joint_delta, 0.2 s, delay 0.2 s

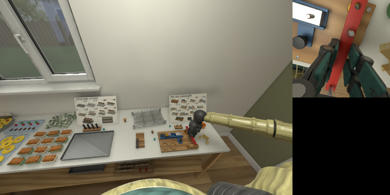R joints 111 92 43 120 76 67 43, 485 -545 105, 0 1 -100, -21 -98 -1, 19. Torso joints 821. Base. Camera 133 -27 865, 77 -24 -60, -30 -95 0

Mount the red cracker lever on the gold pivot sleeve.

R489486486491491477509481
